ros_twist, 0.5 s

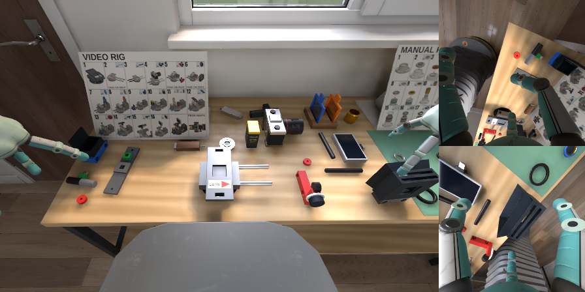R 410 -513 156, -9 -1 -100, -99 -8 9, 142, tips 0 -82 147, 71 41 146, -71 41 146. L 356 398 191, 0 0 -100, 64 77 0, 120, tips 0 6 145, 86 -49 137, -86 -49 138. Base. Head -1 49. Camera 102 -2 566, 65 -1 -76, -2 -100 0

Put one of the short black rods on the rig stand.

right_twist: {linear: {x: 0.089, y: 0.050, z: -0.015}, angular: {x: -0.01, y: -0.01, z: 0.23}}
right_gripper: {position: 0.104}
right_thumb: {thumb_x: 0.000, thumb_y: 0.027, thumb_z: 0.001}
right_index: {index_x: -0.037, index_y: -0.021, index_z: 0.001}
right_middle: {middle_x: 0.035, middle_y: -0.020, middle_z: 0.001}
left_twist: {linear: {x: 0.000, y: 0.000, z: 0.000}, angular: {x: 0.00, y: 0.00, z: 0.00}}
left_gripper: {position: 0.120}
left_thumb: {thumb_x: 0.000, thumb_y: 0.000, thumb_z: 0.000}
left_index: {index_x: 0.000, index_y: 0.000, index_z: 0.000}
left_middle: {middle_x: 0.000, middle_y: 0.000, middle_z: 0.000}
cmd_vel: {linear: {x: 0.000, y: 0.000}, angular: {z: 0.000}}
head: {pan: 0.00, tilt: 0.00}
